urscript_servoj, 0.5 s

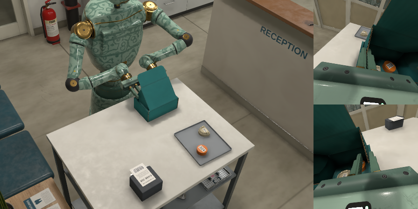R joints 48 35 -73 126 1 -100 110, 531 -121 117, 98 0 -21, -1 -100 -2, 20. L joints 85 22 -111 120 34 -127 155, 535 67 119, 98 3 -20, 4 -100 3, 2. Torso joints 263. Base. Camera 1746 -956 1466, -56 45 -69, 58 81 5
servoj([0.8402, 0.6163, -1.2719, 2.2035, 0.0154, -1.7415, 1.9227]) # right
rq_move(209) # right
servoj([1.4819, 0.3868, -1.9375, 2.0912, 0.5898, -2.2200, 2.7105]) # left
rq_move(250) # left
set_torso([0.263])
set_base([0.000, 0.000, 0.0000])

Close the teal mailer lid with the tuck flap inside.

servoj([0.7950, 0.7319, -1.2860, 2.3772, 0.0545, -1.7855, 1.8775]) # right
servoj([1.4843, 0.3847, -1.9358, 2.0885, 0.6051, -2.2116, 2.7009]) # left
rq_move(254) # left
set_base([0.000, 0.000, 0.0002])
